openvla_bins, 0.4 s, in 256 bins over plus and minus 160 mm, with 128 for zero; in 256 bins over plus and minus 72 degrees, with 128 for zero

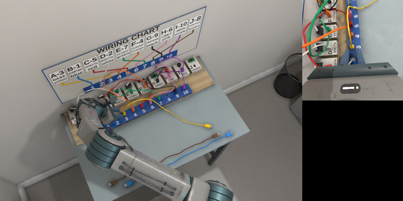R -150 60 1393, 51 12 85, 45 81 -38, 22. Base. Camera 1358, 1 -43 -90

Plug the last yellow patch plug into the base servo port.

121 109 59 106 122 107 50 128 128 128
